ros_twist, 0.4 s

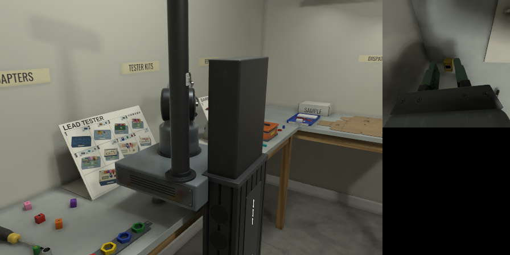R 423 -553 41, 16 -21 -96, -98 2 -17, 34. Base. Camera -484 774 540, 52 -81 -28, -84 -54 -1

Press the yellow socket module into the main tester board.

twist: {linear: {x: -0.001, y: 0.001, z: -0.038}, angular: {x: -0.01, y: 0.02, z: -0.03}}
gripper: {position: 0.034}
cmd_vel: {linear: {x: 0.000, y: 0.000}, angular: {z: 0.000}}
